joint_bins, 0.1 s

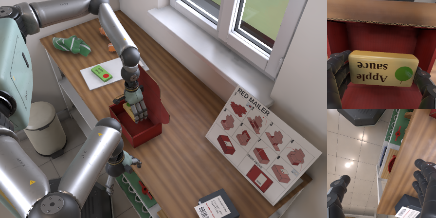R joints 102 61 -113 132 -72 -7 115, 396 -254 200, 6 6 -100, 71 70 9, 118, tips 0 -68 145, 23 67 147, 0 67 147, -23 67 147. L joints 88 28 -110 101 -69 -6 95, 483 121 114, 0 -1 -100, -38 92 0, 106, tips 0 65 145, 23 -59 146, 0 -59 146, -23 -59 146. Torso joints 835. Base. Camera 437 -785 1176, 13 64 -76, 98 -20 0

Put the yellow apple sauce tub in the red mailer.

128 128 128 128 128 128 128 237 128 128 128 128 128 128 128 128 128 128 128 128 122 126 126 122 132 125 125 185 128 128 128 128 128 128 128 128 128 128 128 128 128 128 128 128
